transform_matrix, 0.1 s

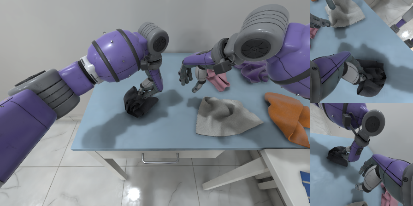R 488 -115 962, 0 -1 -100, 81 58 -1, 28, tips 15 25 124, 21 69 125, 4 69 125, -13 69 121. L 524 50 874, 0 64 -77, 0 77 64, 0, tips 15 -40 124, 21 -52 126, 4 -49 124, -13 -47 122. Base. Head 0 52. Camera 174 0 1264, 62 0 -78, 0 -100 0
right matrix: -0.580 0.814 -0.002 0.488 0.814 0.580 -0.010 -0.115 -0.007 -0.007 -1.000 0.962; gripper: 0.028; thumb: 0.015 0.025 0.124; index: 0.021 0.069 0.125; middle: 0.004 0.069 0.125; ring: -0.013 0.069 0.121
left matrix: -1.000 0.002 0.000 0.524 0.001 0.766 0.643 0.050 0.001 0.643 -0.766 0.874; gripper: 0.000; thumb: 0.015 -0.040 0.124; index: 0.021 -0.052 0.126; middle: 0.004 -0.049 0.124; ring: -0.013 -0.047 0.122
base: 0.000 0.000 0.000
head: -0.001 0.902

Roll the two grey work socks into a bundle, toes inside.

right matrix: -0.580 0.815 -0.001 0.488 0.815 0.580 -0.010 -0.115 -0.007 -0.007 -1.000 0.962; thumb: 0.015 0.025 0.125; middle: 0.004 0.068 0.125; ring: -0.013 0.068 0.122
left matrix: -1.000 0.003 0.002 0.524 0.004 0.766 0.643 0.050 0.001 0.643 -0.766 0.874; thumb: 0.019 -0.071 0.108; index: 0.019 -0.031 0.116; middle: 0.005 -0.042 0.120
head: -0.002 0.901
